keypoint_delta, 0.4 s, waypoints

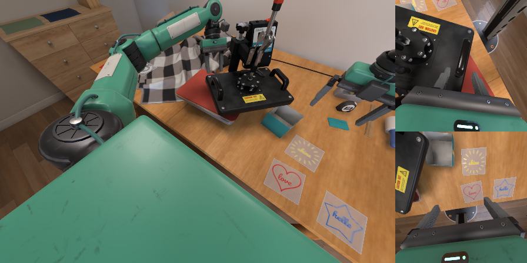R 407 294 259, 0 100 0, 78 0 -63, 110. L 80 369 581, 13 85 -50, -96 -2 -29, 53. Camera 632, 0 84 54, 100 0 0

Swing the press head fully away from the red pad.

R500500500501501500501501500 L511538472498504510493500496
